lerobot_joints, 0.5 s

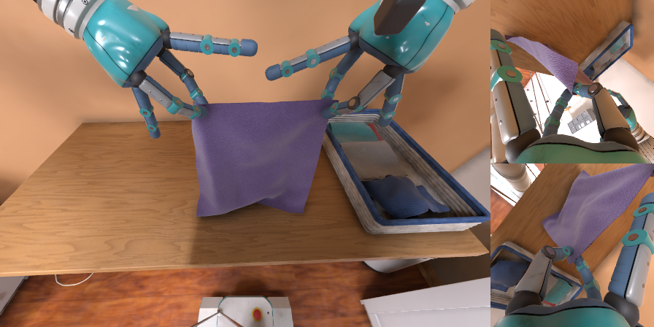R joints 64 55 -69 121 79 -65 76, 381 -118 220, 7 38 -92, 100 1 8, 0, tips 0 -6 122, 98 0 106, 0 7 121, -98 0 106. L joints 76 56 -89 119 -95 33 76, 381 63 223, 5 -62 -78, 100 0 7, 0, tips 0 6 122, 98 0 107, 0 -7 122, -99 0 106. Torso joints 631. Base. Head 0 48. Camera 155 0 354, 67 0 -74, 0 -100 0
{"right_j1.pos": 63.8, "right_j2.pos": 55.1, "right_j3.pos": -69.0, "right_j4.pos": 121.5, "right_j5.pos": 78.6, "right_j6.pos": -64.6, "right_j7.pos": 76.4, "right_grip.pos": 0, "right_thumb_x.pos": 0.0, "right_thumb_y.pos": -6.0, "right_thumb_z.pos": 121.8, "right_index_x.pos": 98.4, "right_index_y.pos": 0.0, "right_index_z.pos": 106.4, "right_middle_x.pos": 0.0, "right_middle_y.pos": 6.8, "right_middle_z.pos": 121.4, "right_ring_x.pos": -98.3, "right_ring_y.pos": 0.0, "right_ring_z.pos": 106.1, "left_j1.pos": 76.0, "left_j2.pos": 55.5, "left_j3.pos": -88.7, "left_j4.pos": 119.3, "left_j5.pos": -95.4, "left_j6.pos": 33.3, "left_j7.pos": 76.1, "left_grip.pos": 0, "left_thumb_x.pos": 0.0, "left_thumb_y.pos": 5.7, "left_thumb_z.pos": 122.2, "left_index_x.pos": 98.3, "left_index_y.pos": 0.0, "left_index_z.pos": 106.6, "left_middle_x.pos": 0.0, "left_middle_y.pos": -7.4, "left_middle_z.pos": 121.8, "left_ring_x.pos": -98.9, "left_ring_y.pos": 0.0, "left_ring_z.pos": 105.9, "t1.pos": 631.5, "forward.pos": 0.0, "left.pos": 0.0, "turn_left.pos": 0.0, "pan.pos": 0.0, "tilt.pos": 48.0}

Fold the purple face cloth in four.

{"right_j1.pos": 63.7, "right_j2.pos": 54.6, "right_j3.pos": -69.1, "right_j4.pos": 119.7, "right_j5.pos": 77.9, "right_j6.pos": -64.1, "right_j7.pos": 75.1, "right_grip.pos": 0, "right_thumb_x.pos": 0.0, "right_thumb_y.pos": 1.8, "right_thumb_z.pos": 117.2, "right_index_x.pos": 100.0, "right_index_y.pos": 0.0, "right_index_z.pos": 104.7, "right_middle_x.pos": 0.0, "right_middle_y.pos": -1.7, "right_middle_z.pos": 116.6, "right_ring_x.pos": -98.3, "right_ring_y.pos": 0.0, "right_ring_z.pos": 105.8, "left_j1.pos": 75.8, "left_j2.pos": 54.8, "left_j3.pos": -88.6, "left_j4.pos": 117.4, "left_j5.pos": -95.1, "left_j6.pos": 33.1, "left_j7.pos": 74.6, "left_grip.pos": 0, "left_thumb_x.pos": 0.0, "left_thumb_y.pos": 0.3, "left_thumb_z.pos": 119.0, "left_index_x.pos": 98.7, "left_index_y.pos": 0.0, "left_index_z.pos": 106.5, "left_middle_x.pos": 0.0, "left_middle_y.pos": 1.6, "left_middle_z.pos": 116.5, "left_ring_x.pos": -99.3, "left_ring_y.pos": 0.0, "left_ring_z.pos": 105.6, "t1.pos": 631.5, "forward.pos": -0.1, "left.pos": 0.0, "turn_left.pos": 0.0, "pan.pos": 0.1, "tilt.pos": 48.0}
